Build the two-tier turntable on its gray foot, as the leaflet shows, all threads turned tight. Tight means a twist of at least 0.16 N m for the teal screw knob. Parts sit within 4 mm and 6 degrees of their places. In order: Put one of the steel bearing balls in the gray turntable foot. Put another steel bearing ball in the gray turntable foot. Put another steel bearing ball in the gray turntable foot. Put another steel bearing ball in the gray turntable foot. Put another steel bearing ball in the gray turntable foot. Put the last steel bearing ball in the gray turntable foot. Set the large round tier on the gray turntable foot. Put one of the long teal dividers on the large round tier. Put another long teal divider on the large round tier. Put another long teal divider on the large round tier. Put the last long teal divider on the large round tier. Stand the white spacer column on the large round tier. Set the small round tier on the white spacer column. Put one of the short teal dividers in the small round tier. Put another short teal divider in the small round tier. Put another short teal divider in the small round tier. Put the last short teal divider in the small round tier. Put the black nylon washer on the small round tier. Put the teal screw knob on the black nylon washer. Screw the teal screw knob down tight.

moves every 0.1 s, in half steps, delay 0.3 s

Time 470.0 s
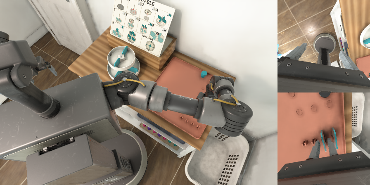C563 R583743345500600500582500443026e571638297 L368675363500600500593500537110e311592344

hold
R500500500
hold
R500498500
R500482500e498494491
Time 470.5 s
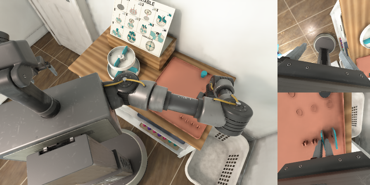C563 R583742345500600500582500443004e572638297 L368675363500600500593500537110e311592344

R500466500e496482490
R494458503500502500500e496476493
R487458512500504500500
R467466530500510500500
R451480547500520500500
